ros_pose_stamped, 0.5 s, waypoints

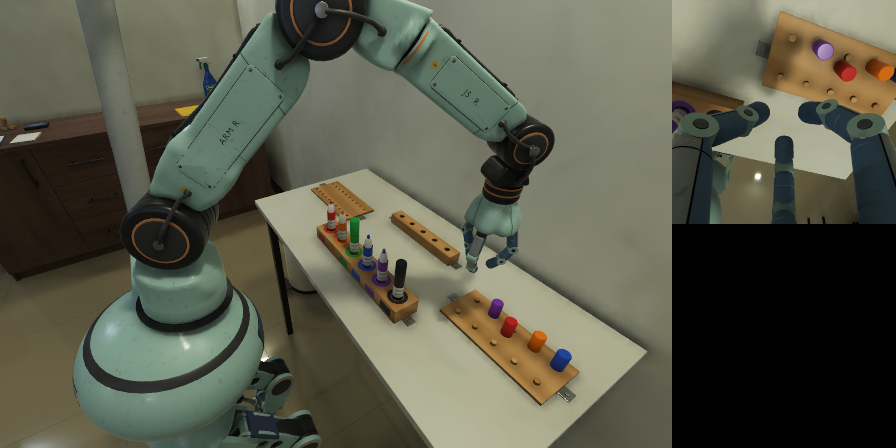R 474 -219 169, -1 1 -100, -21 -98 -1, 30, tips 0 -23 147, 20 11 146, -20 11 146. Base. Camera -7 -508 609, 39 72 -58, 87 -49 -2
pose: {position: {x: 0.4736, y: -0.2189, z: 0.1686}, orientation: {x: -0.995, y: 0.104, z: 0.005, w: 0.005}}
gripper: {position: 0.0295}
thumb: {thumb_x: 0.0000, thumb_y: -0.0228, thumb_z: 0.1470}
index: {index_x: 0.0197, index_y: 0.0113, index_z: 0.1463}
middle: {middle_x: -0.0196, middle_y: 0.0114, middle_z: 0.1465}
base: {forward: 0.0000, left: 0.0000, turn_left: 0.000}

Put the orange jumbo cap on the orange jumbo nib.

pose: {position: {x: 0.5303, y: -0.3521, z: 0.0767}, orientation: {x: -0.995, y: 0.104, z: 0.002, w: 0.002}}
gripper: {position: 0.0294}
thumb: {thumb_x: 0.0000, thumb_y: -0.0227, thumb_z: 0.1470}
index: {index_x: 0.0198, index_y: 0.0113, index_z: 0.1470}
middle: {middle_x: -0.0197, middle_y: 0.0116, middle_z: 0.1465}
base: {forward: 0.0000, left: 0.0001, turn_left: 0.000}
